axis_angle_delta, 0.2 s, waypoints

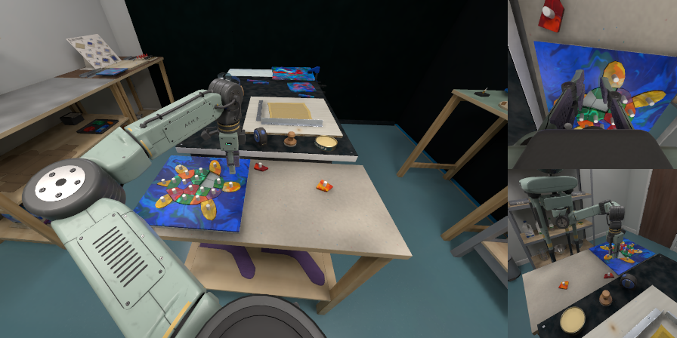R 715 123 74, 0 0 -100, -99 -10 0, 27. Base. Camera 240 7 494, 74 6 -67, 9 -100 0

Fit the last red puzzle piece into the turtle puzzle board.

position: 4.1 -4.8 -0.1; rotation: -0.19 -0.98 0.08 0.4
